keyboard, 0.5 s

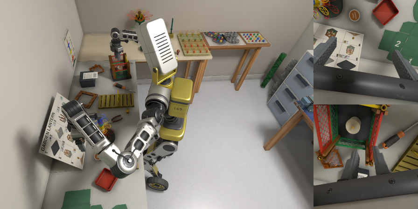R -263 919 1268, -1 100 -1, 66 0 -75, 28. L -294 786 459, 0 100 0, 13 0 -99, 110. Base. Camera 1925, 4 76 65, 100 -5 0

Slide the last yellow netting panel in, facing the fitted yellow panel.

R> d8 f17 s95 q20
